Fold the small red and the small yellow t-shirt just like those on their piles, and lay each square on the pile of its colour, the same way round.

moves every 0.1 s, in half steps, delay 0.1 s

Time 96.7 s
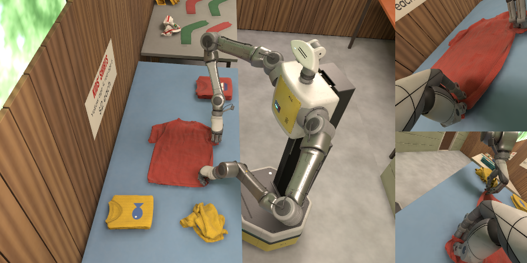C548 R550893593500600500495500400008t517540632i524564634m506566634r489565631e536787683 L534891517500600499583500445000t520443629i527434637m505444634r489446631e612825438

Rt498488501i501509501m500507501r500508500 Lt503473482
Rt498488501i500508501m500506501r500507500 Lt503473482
R502504501t498490501i500507501m500505501 Lt503473482
R502502501t498492501r500503500 Lt503473482
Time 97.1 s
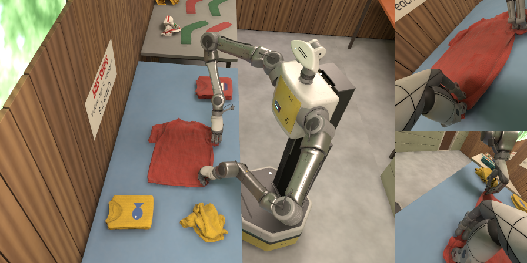C548 R550893593500600500494500400027t515529633i525572635m506573635r489575631e536787682 L534891517500600499583500445000t520443629i527434637m505444634r489446631e612825438

Rt500498501i500503501m500501501r500499500 Lt503473482
Rm500501500r500495500 Lt503473482
Rt501518496i499492498m500496499r500494500 Lt503473482
Rt504535488i499482495m500490497 Lt503473482
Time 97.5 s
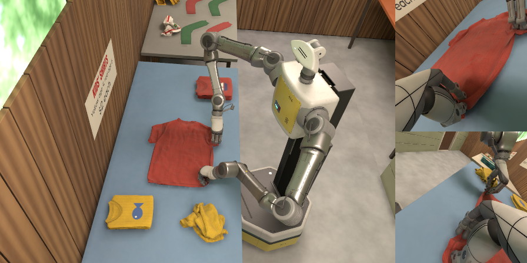C548 R550893593501600500494500400027t515529634i524573635m506573635r489572631e536786683 L534891517500600499583500445000t520443629i527434637m505444634r489446631e612825438

Rt506544479i498475491m500486495r500497500 Lt503473482
Rt503532483i498481493m500488496r500496500 Lt503473482
Rt502523487i498483493m500491497r500495500 Lt503473482
R502502501t501519491i498484494m500494499r500495500 Lt503473482
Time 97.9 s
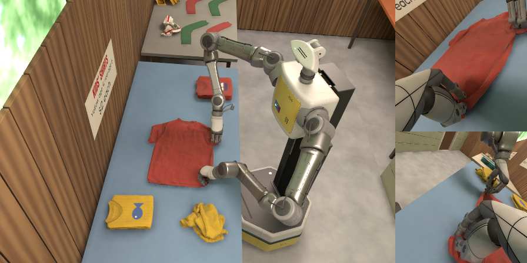C548 R550894593500600500495500400000t519551628i524565633m507563632r489567631e536787682 L534891517500600499583500445000t520443629i527434637m505444634r489446631e612825438

Rt500515493i498485495r500496500 Lt503473482
Rt499508497i498489497m499497500r500496500 Lt503473482
Rt499504500i499491498r500496500 Lt503473482
R502504501t499503500i499492498m500498500 Lt503473482
Rt499507498i499490497m500497499 Lt503473482
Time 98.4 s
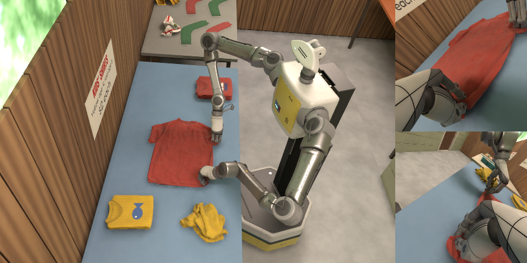C548 R550893593500600500495500400000t519549630i524564634m506562634r489563632e536787683 L534891517500600499583500445000t520443629i527434637m505444634r489446631e612825438

Rt502521489i498482493m500492497r500497500 Lt503473482
Rt503530482i497477490m500490495 Lt503473482
R502502501t503530482 Lt503473482
Rt503530482i496477490m499490496r500498499 Lt503473482
R503504502t503530481i496476489m499489495r500498499 Lt503473482
Rt503530482i493477490r500497499 Lt503473482
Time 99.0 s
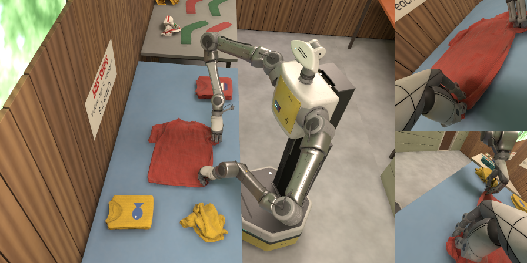C548 R550894593500600500495500400000t519553629i531561634m506560633r489560631e536787683 L534891517500600499583500445000t520443629i527434637m505444634r489446631e612825438

Rt503528483m500489495r500497500 Lt503473482
Rt503528483i494475488 Lt503473482
Rt503528483r500498500 Lt503473482
Rt503528483i492475489m500488495r500498500 Lt503473482
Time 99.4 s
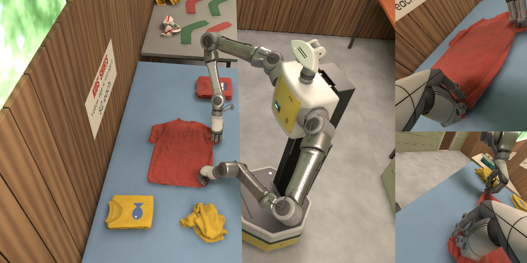C548 R550893593501600500495500400000t520554629i529563635m506560634r489558632e537787683 L534891517500600499583500445000t520443629i527434637m505444634r489446631e612825438

Rt503528483 Lt503473482
R502502501t503528482 Lt503473482
R501496498t503529481i494473487r500498499 L501498498t503473482
R504488498t503530481m499487494 L501496498t503473482
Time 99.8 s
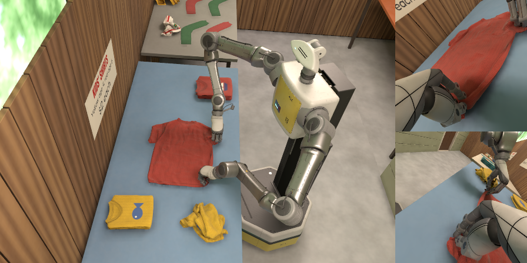C548 R551893593501600500495500400000t519554629i526564636m507559634r489558632e536786683 L534891517500600499583500445000t520443629i527434637m505444634r489446631e612825438

R508478495t503530481 L501494498t503473482
R508470495499500502500t503530481 L503492499t503473482
R509462494t503530481i494472487r500498500 L501490498t503473482
R506458494t503530481 L501490498t503473482
